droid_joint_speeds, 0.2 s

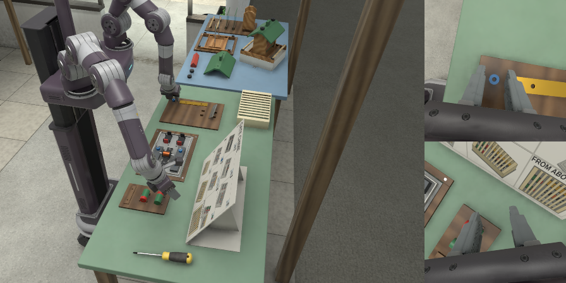R joints 41 49 36 64 -135 -37 -123, 465 -419 115, 30 30 -91, 70 -72 0, 44. L joints -8 27 89 66 -85 32 4, 286 275 30, 0 53 -85, 100 0 0, 32. Torso joints 878. Base. Camera 701 -1195 1074, -10 74 -66, 98 17 5

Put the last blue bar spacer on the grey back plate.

[0.00, 0.00, -0.01, 0.01, 0.00, 0.00, 0.00, 0.52, 0.02, 0.12, -0.10, 0.03, -0.09, 0.00, 0.09, 0.66, -0.003, 0.000, 0.000, 0.00]
